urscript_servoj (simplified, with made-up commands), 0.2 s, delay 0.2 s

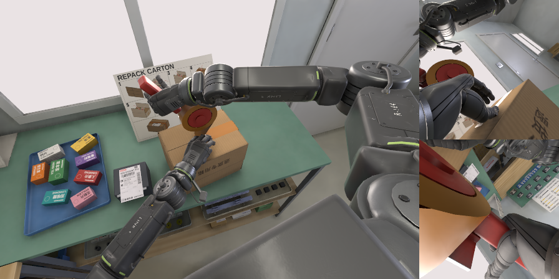R joints 73 56 -84 117 -122 21 99, 557 -83 1210, 94 28 -19, -33 86 -39, 14, tips -11 -3 100, 14 24 72, 4 24 68, -8 19 65, -16 27 68. L joints 19 5 -60 86 -46 -4 65, 449 -200 1032, 46 -65 -61, -35 50 -79, 13, tips 15 -27 104, 18 -53 106, 4 -53 105, -10 -53 102, -26 -55 92. Torso joints 910. Base. Head -26 53. Camera 116 -34 1572, 54 -26 -80, -44 -90 0
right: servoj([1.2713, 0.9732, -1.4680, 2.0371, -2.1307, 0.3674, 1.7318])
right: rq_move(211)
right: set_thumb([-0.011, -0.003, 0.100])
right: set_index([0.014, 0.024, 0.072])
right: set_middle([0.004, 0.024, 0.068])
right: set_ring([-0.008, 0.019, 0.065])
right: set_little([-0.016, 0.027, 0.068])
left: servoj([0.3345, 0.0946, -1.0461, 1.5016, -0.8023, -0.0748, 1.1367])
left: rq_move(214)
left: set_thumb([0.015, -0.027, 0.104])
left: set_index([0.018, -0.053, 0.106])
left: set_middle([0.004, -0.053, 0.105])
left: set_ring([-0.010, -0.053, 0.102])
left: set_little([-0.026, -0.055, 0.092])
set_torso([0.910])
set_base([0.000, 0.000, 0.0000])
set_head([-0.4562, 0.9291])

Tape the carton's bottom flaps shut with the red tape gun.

right: servoj([1.1723, 0.7938, -1.3687, 2.0144, -2.3745, 0.5293, 1.9016])
right: rq_move(250)
right: set_thumb([-0.008, 0.005, 0.103])
right: set_index([0.013, 0.023, 0.072])
right: set_middle([0.005, 0.023, 0.065])
right: set_ring([-0.008, 0.017, 0.057])
right: set_little([-0.013, 0.024, 0.062])
left: servoj([0.3207, 0.0865, -1.0294, 1.4837, -0.8136, -0.0556, 1.1307])
left: rq_move(121)
left: set_thumb([0.009, 0.002, 0.105])
left: set_middle([0.004, -0.054, 0.105])
left: set_ring([-0.010, -0.054, 0.102])
left: set_little([-0.023, -0.055, 0.091])
set_base([0.000, 0.000, 0.0006])
